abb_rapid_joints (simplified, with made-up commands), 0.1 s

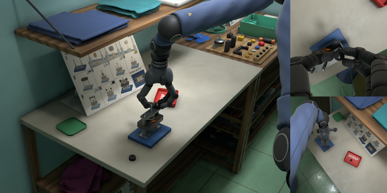R joints 11 133 -16 121 -64 34 -77, 467 -640 115, 1 0 -100, -96 -28 -1, 19, tips 0 -22 158, 15 19 160, -15 19 160. Torso joints 370. Base. Camera 592 629 904, -5 -86 -50, -100 4 3
MoveAbsJ [10.6,133.1,-15.8,120.8,-63.8,34.0,-77.4], v10, fine, tool0;
g_MoveTo 19.1;
Set_thumb [0.0,-22.4,158.1];
Set_index [15.2,19.2,160.0];
Set_middle [-15.2,19.1,160.0];
Set_torso [370.0];
Set_base [0.0,0.0,0.0];

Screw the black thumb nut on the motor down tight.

MoveAbsJ [10.8,133.2,-16.0,121.0,-63.5,33.8,-79.6], v10, fine, tool0;
g_MoveTo 15.8;
Set_thumb [0.0,-20.9,157.9];
Set_index [15.2,16.8,159.5];
Set_middle [-15.2,16.3,159.5];
Set_base [-0.1,0.1,0.0];
